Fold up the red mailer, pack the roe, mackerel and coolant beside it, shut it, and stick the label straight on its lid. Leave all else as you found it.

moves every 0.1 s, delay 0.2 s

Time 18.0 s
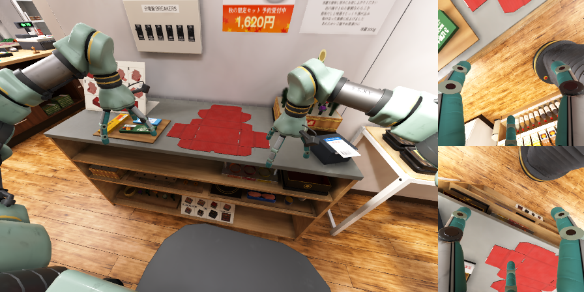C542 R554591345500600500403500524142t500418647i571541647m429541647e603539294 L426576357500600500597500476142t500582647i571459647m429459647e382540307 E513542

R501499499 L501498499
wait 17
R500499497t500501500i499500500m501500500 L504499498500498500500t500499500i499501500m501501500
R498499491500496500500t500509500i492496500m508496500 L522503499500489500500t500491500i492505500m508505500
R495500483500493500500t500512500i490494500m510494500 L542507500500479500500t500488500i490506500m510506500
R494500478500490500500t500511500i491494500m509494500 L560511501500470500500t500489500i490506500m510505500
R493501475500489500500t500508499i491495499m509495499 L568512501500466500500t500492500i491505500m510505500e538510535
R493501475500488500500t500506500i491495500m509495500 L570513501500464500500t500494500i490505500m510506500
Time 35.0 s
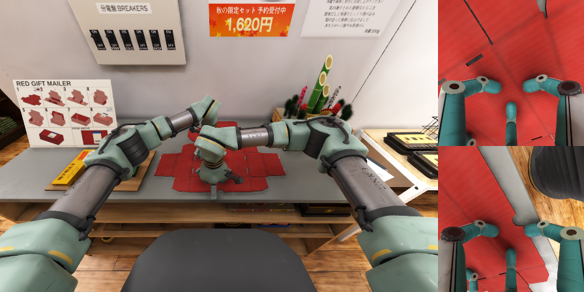C542 R496622331500599512413506451047t500469632i529517632m474515633e565559323 L491624371500600501501498600039t500530630i523487629m477487629e439568323 E500542

R500493500519500500500
R500494500517500500500i496497500
R500493500515500500500i495497500
R500493500513500501500i494496500
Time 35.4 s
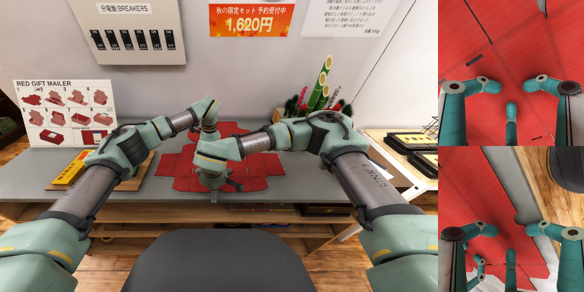C542 R496620331500594535413518453049t500469633i530517633m473515633e563554323 L491624371500600502501498600039t500530630i523487629m477487629e439568323 E500542

R501493501512500501500i493496499
R501494502510500501500
R500494502508500500500i492495498
R500494503507500500500
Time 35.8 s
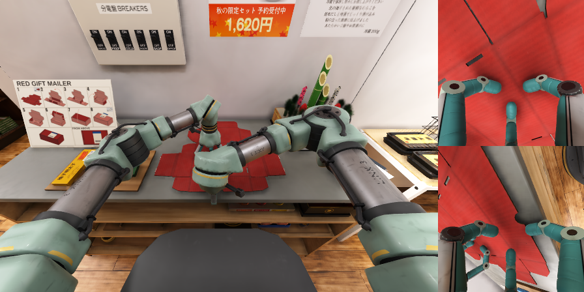C542 R496618331500588547413523456049t500469633i530517634m473515633e561552324 L491624371500600502501498600039t500530630i523487629m477488629e439568323 E500542

R500494503506500500500i491494497
R501494504
R501494505
R501494505i491495498
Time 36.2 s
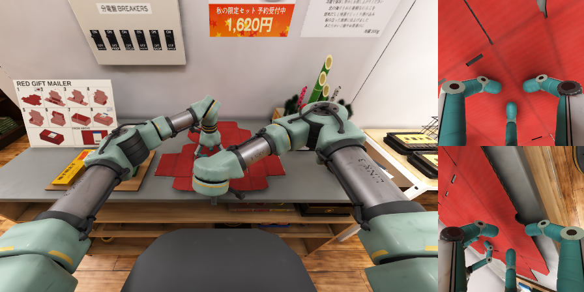C542 R495617331500585553414526457048t500469633i529517633m473515633e559550324 L491624371500600502501498600039t500530630i523487629m477488629e439568323 E500542

R501493506
R501493506i491494498
R501492507501501500500
R501492507i490494497
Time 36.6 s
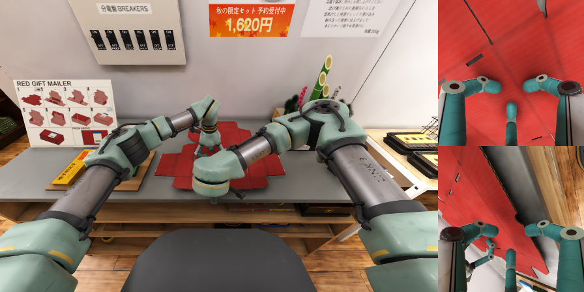C542 R496615332500584554414527457048t500469633i529517633m473515633e559549324 L491624371500600502501498600039t500530630i523487629m477488629e439568323 E500542

R501491508
R500491509
R500490511499500500500i489493497
R500490512498500500500
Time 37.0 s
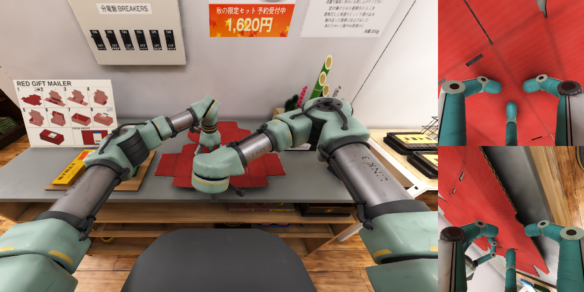C542 R496613332500585553414527457048t500469633i529517633m473515633e560547324 L491624371500600502501498600039t500530630i523487629m477488629e439568323 E500542

R501489513498500500500
R501489515497501501500i488493496
R500490514496501501500
R500494503490501500500
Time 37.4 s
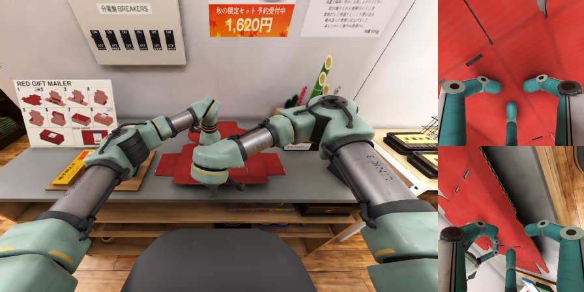C542 R496610334500586551414526457048t500469633i529516633m473515633e561546323 L491624371500600502501498600039t500530630i523488629m477488629e439568323 E500542

R503500489485500500500
R517506482485500500500i495498500
R533509483489500500500i497499499
R546511487493500500500i502502501
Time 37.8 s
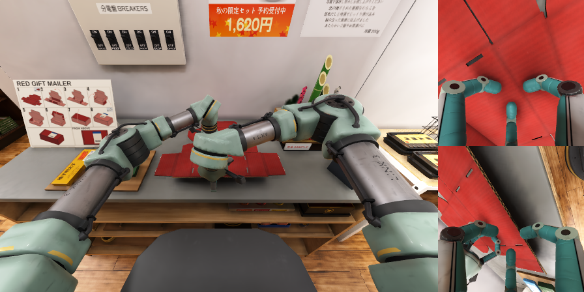C542 R496609334500591541413521455042t500469633i521512631m473515633e565547323 L491624371500600501501499600039t500530630i523487629m477488629e439568323 E500542

R552513490i507504502
R553514491496500500500i507504502
R550515492497500500500i506503501
R537519496496500500500
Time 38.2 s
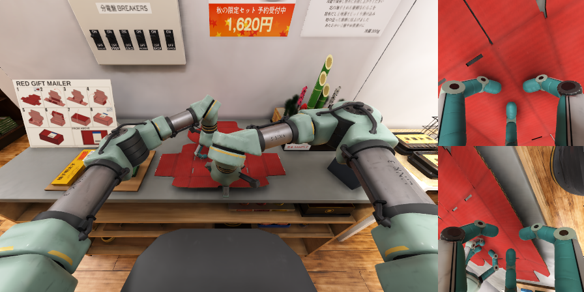C542 R509613329500594533413517453043t500469633i523513632m473515633e580551320 L491624370500600501501499600039t500530630i523487629m477487629e438568323 E500542

R521522500
R508518502
hold
R500504501
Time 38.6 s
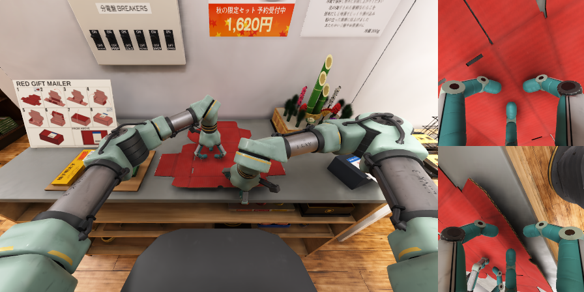C542 R520618328500595530413515452046t500469633i527515632m473515633e589554316 L491624371500600502501498600039t500530630i523487629m477487629e438568323 E500542

hold
hold
hold
R500500506m501500500
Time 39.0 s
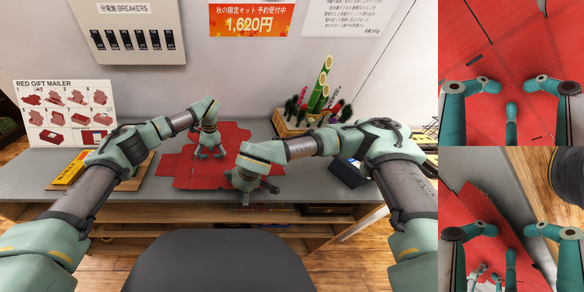C542 R520621329500595530413515452046t500469632i527515632m473515632e590556316 L491624371500600502501498600039t500530630i523487629m477487629e438568323 E500542

R500500512
R500499519499500500500
R500495521
R500487520498500503500
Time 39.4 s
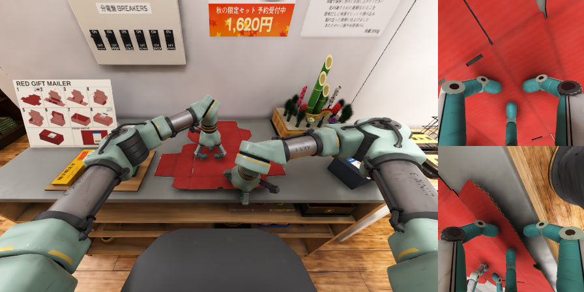C542 R521621330500595530413515452046t500469633i527515632m473515632e590556316 L491624371500600502501498600039t500530630i523487629m477487629e438568323 E500542

R500478519497500506500
R500472520497500509500m499500500
R500471525498499510500
R500475530500500509500i497499499
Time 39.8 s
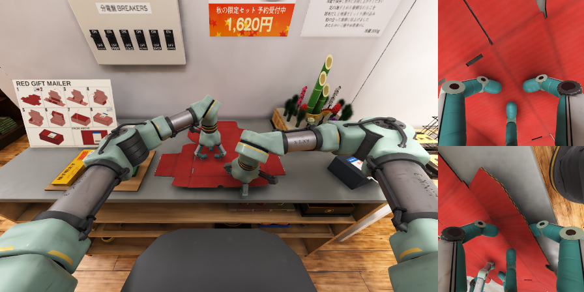C542 R521618336498596528413512452047t500469633i528516633m474515632e591555315 L491624370500600501501499600039t500530630i523487629m477487629e438568323 E500542

R500480535502500507500i495497499
R500487538506501505500i492496498
R500494538509501503500i490496498
R499502535511501501500i490495497
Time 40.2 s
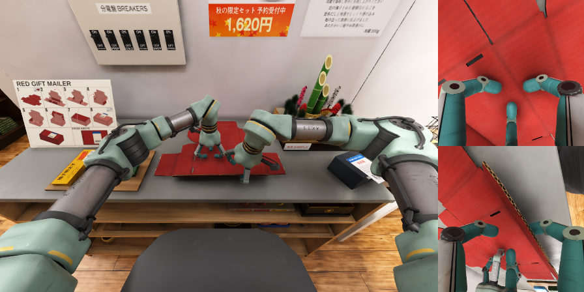C542 R520610345488596527412502452051t500469633i533518634m473515632e595554313 L491624371500600502501498600039t500530630i523488629m477488629e438568323 E500542

R499507531511501500500i490495497
R499511526510501500500i489495496
R500513521508501500500i489495496
R500514515506501500500
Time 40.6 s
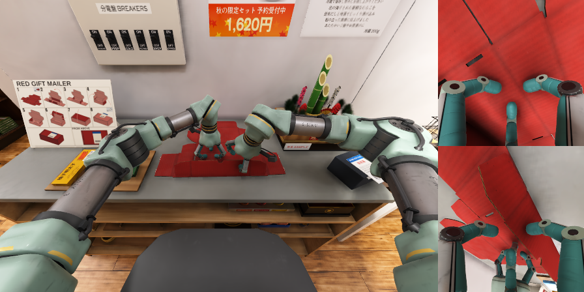C542 R521610355487593535412505453049t500469633i530517634m473515632e595555313 L491624371500600502500498600039t500530630i523487629m477488629e438568323 E500542

R500513513 Li504497503
R499511509i496500502
R498507505i498501504
R498497497499500500500i500503506
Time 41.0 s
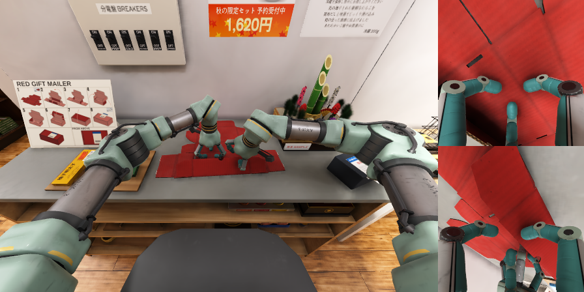C542 R521613360487590541412508454043t500469633i523512627m473515632e595558314 L491624371500600502501498600039t500531630i523488629m476489629e438568323 E500542

R498487488496500500500i501504508
R498480477491499500500i502506508
R498477466488498500500i504507507
R499479457488498500500i504505504e505481498 Le502506499
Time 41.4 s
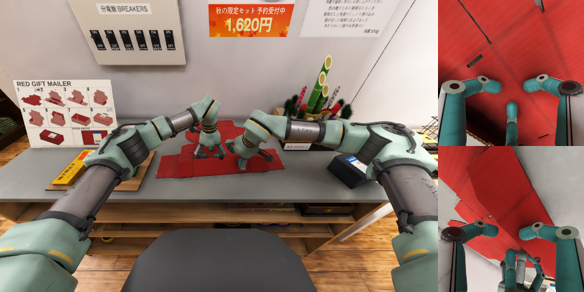C542 R521612359487591539411507454042t500469633i522512631m473515632e595556314 L491624371500600502501498600039t500530630i523488629m476488629e438568323 E500542

R500483453490498499500i503503502
R500488454493499498500i502501500
R500492460496499496500i501499497
R500495473i500498497
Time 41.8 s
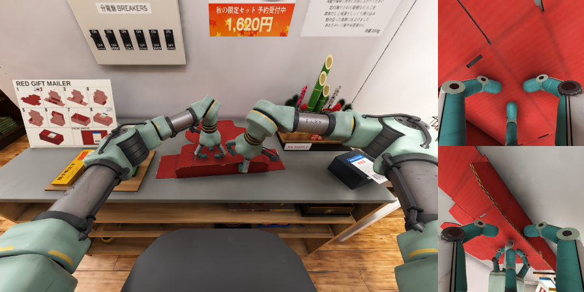C542 R520606346486595528412502452047t500469633i526518636m473515632e596551312 L491624371500600502501498600039t500530630i523488629m476488629e438568323 E500542

R499497485i500498497
hold
R499499498
hold
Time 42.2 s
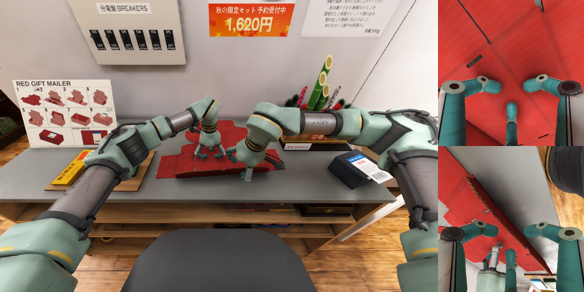C542 R521604338489596526413503451046t500469633i526516633m473515632e596549313 L491624371500600502501498600039t500530630i523488629m476488629e438568323 E500542

hold
R501501500500500499500t500503500i496497500m504498500
R501504502501499498500
R502505503t500503500m504498500
R502506504501498498500t500506500i496498500m504498500
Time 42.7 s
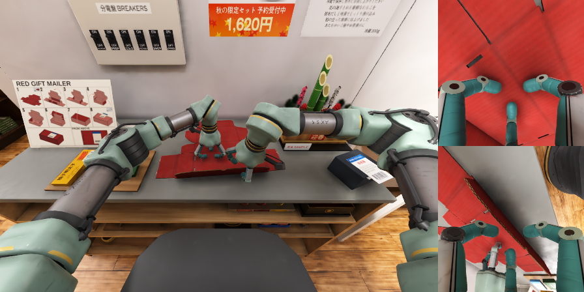C542 R521604337490596526413504451043t500470633i525515632m474515632e596549313 L491624371500600502501498600039t500530630i523488629m476488629e438568323 E500542

R503506504501498498500i496498500m504498500
R503506504502498497500i496498500m504498500
R503506503t500503500i496498500m504498500
R502506503502499497500t500503500i496498500m504498500
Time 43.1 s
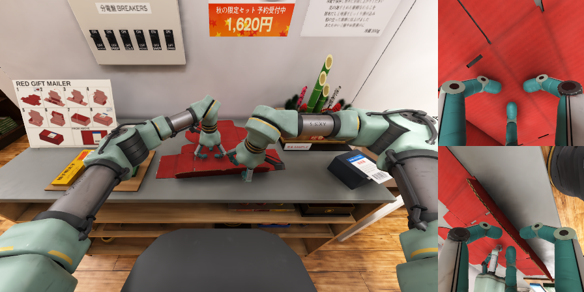C542 R522607339492596527414507449031t500477633i520512632m479512632e596550313 L491624371500600502501498600039t500530630i523488629m476488629e438568323 E500542

R502506503501498497500t500503500i496497500m504498500
R503506504501498497500t500504500i496497500m504498500
R503506504501498498500t500504500i496497500m504497500
R503506504502498498500t500504500i496498500m504497500 L499509495
